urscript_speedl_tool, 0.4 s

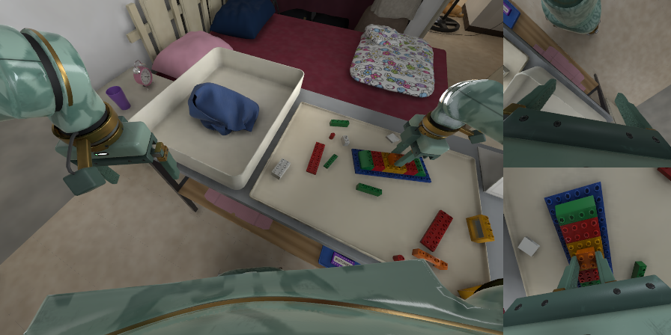R 445 459 307, 0 100 0, -15 0 -99, 31. L -213 317 170, 0 100 0, -100 0 -8, 110. Base. Camera 511, 0 86 51, 100 0 0

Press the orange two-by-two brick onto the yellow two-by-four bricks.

speedl(in_tool([0.000, -0.001, -0.002, 0.01, 0.00, 0.00]), a=5) # right
rq_move(161) # right
speedl(in_tool([0.000, 0.000, 0.000, 0.00, 0.00, 0.00]), a=5) # left
rq_move(0) # left
set_base([0.000, 0.000, 0.000])
